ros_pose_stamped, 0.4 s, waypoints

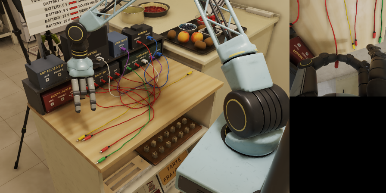R 730 64 139, 0 15 -99, -85 52 8, 0, tips 0 -13 158, 30 95 176, 0 7 160, -30 95 176. Camera -56 687 832, 48 -65 -59, -81 -59 0
pose: {position: {x: 0.7298, y: 0.0637, z: 0.1391}, orientation: {x: -0.485, y: 0.871, z: 0.067, w: 0.037}}
gripper: {position: 0.0000}
thumb: {thumb_x: 0.0000, thumb_y: -0.0133, thumb_z: 0.1576}
index: {index_x: 0.0303, index_y: 0.0953, index_z: 0.1759}
middle: {middle_x: 0.0000, middle_y: 0.0073, middle_z: 0.1598}
ring: {ring_x: -0.0303, ring_y: 0.0948, ring_z: 0.1764}

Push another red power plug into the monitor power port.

pose: {position: {x: 0.7275, y: 0.0336, z: 0.1774}, orientation: {x: -0.340, y: 0.938, z: 0.053, w: 0.042}}
gripper: {position: 0.0006}
thumb: {thumb_x: 0.0000, thumb_y: -0.0049, thumb_z: 0.1531}
index: {index_x: 0.0303, index_y: 0.0949, index_z: 0.1760}
middle: {middle_x: 0.0000, middle_y: -0.0067, middle_z: 0.1518}
ring: {ring_x: -0.0303, ring_y: 0.0949, ring_z: 0.1757}
